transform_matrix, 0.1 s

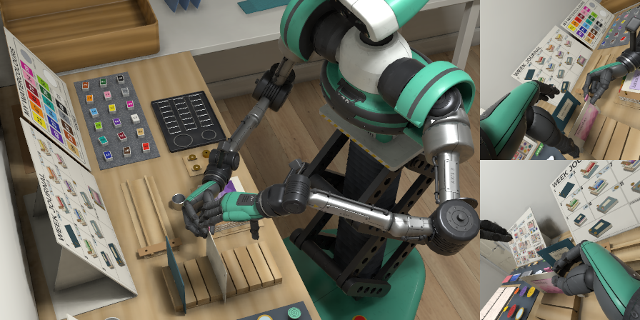R 539 -4 101, 32 92 -22, 95 -32 4, 0, tips 15 39 124, 24 54 126, 6 54 125, -10 40 66, -21 39 60. L 539 90 206, 12 -19 -98, -56 80 -22, 96, tips 15 12 123, 21 -106 124, 4 -106 125, -13 -107 122, -28 -104 102. Base. Camera 1242 1022 1553, -44 -56 -70, -79 61 1
right matrix: 0.034 0.946 0.323 0.539 0.218 -0.322 0.921 -0.004 0.975 0.039 -0.217 0.101; gripper: 0.000; thumb: 0.015 0.039 0.124; index: 0.024 0.054 0.126; middle: 0.006 0.054 0.125; ring: -0.010 0.040 0.066; little: -0.021 0.039 0.060
left matrix: -0.817 -0.564 0.117 0.539 -0.576 0.796 -0.187 0.090 0.013 -0.221 -0.975 0.206; gripper: 0.096; thumb: 0.015 0.012 0.123; index: 0.021 -0.106 0.124; middle: 0.004 -0.106 0.125; ring: -0.013 -0.107 0.122; little: -0.028 -0.104 0.102
base: 0.000 0.000 0.000

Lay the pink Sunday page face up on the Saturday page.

right matrix: 0.033 0.946 0.323 0.536 0.222 -0.322 0.920 -0.013 0.974 0.041 -0.221 0.116; thumb: 0.015 0.043 0.123; index: 0.024 0.052 0.126; middle: 0.006 0.053 0.125; little: -0.020 0.039 0.060
left matrix: -0.817 -0.564 0.117 0.539 -0.576 0.796 -0.187 0.090 0.012 -0.221 -0.975 0.206
